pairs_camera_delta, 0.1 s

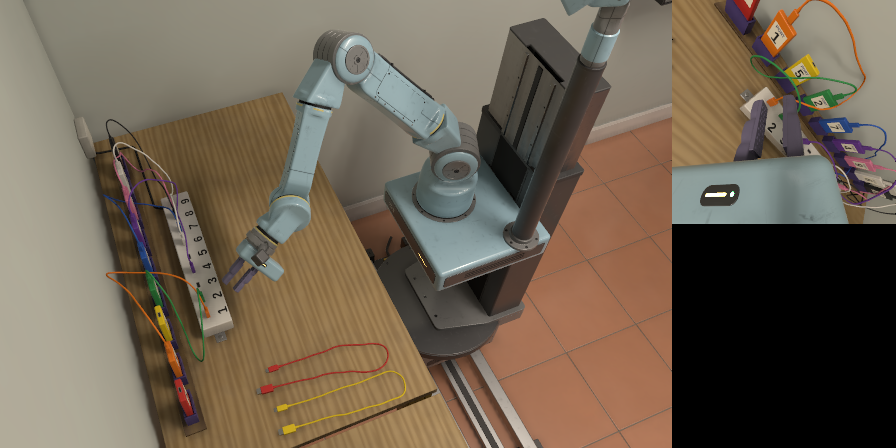R -220 115 1329, -64 77 -1, -67 -57 -47, 20. Base. Camera 1303, 0 -60 -80

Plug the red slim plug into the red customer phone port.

position x=+17 y=+14 z=-16 rotation rx=+13.8 ry=-14.5 rz=-4.4 | base forward=+0 left=+0 turn_left=+0.0
